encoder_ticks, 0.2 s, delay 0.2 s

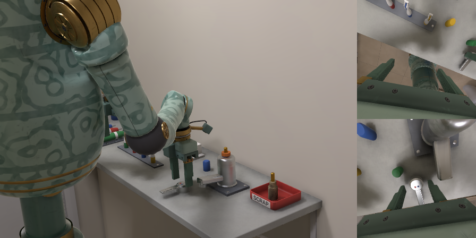R joints 23 -2 -37 72 47 -110 81, 402 -51 38, 0 0 -100, -17 -99 0, 57. L joints 38 37 -65 107 85 -111 97, 358 171 128, 0 0 -100, 0 -100 0, 110. Torso joints 533. Base. Camera -538 -1107 669, 63 71 -31, 73 -68 -7
2307,2026,1627,2862,2578,800,2967,57,2482,2472,1310,3270,3014,783,3146,110,533,0,0,2048

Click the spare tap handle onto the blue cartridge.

2315,2026,1608,2804,2552,879,2934,57,2482,2472,1310,3270,3014,783,3146,110,533,0,0,2048
